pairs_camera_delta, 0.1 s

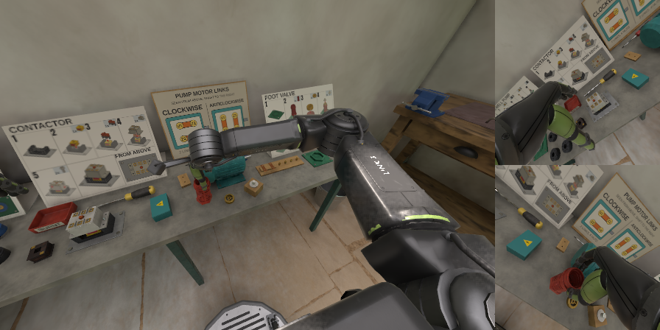R -149 51 531, -1 74 68, -48 -59 64, 40, tips 15 19 124, 24 73 125, 5 74 126, -9 40 59, -21 40 54. L -471 92 311, 0 74 68, 31 64 -70, 96, tips 15 12 123, 21 -106 124, 4 -106 125, -13 -107 122, -28 -104 102. Base. Head -18 43. Camera 539, 0 -74 -68

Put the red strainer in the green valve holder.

R: position x=+45 y=-28 z=-3 rotation rx=+0.0 ry=+1.9 rz=+1.7 grip=-15 thumb thumb_x=+2 thumb_y=+18 thumb_z=-4 index index_x=-1 index_y=-11 index_z=-2 middle middle_x=+1 middle_y=-12 middle_z=-4 ring ring_x=+0 ring_y=+1 ring_z=-2 little little_x=+0 little_y=+1 little_z=-1 | L: position x=+1 y=+0 z=+0 rotation rx=+0.0 ry=-0.1 rz=+0.1 | base forward=+0 left=+0 turn_left=+0.0 | head pan=+0.1 tilt=+0.0
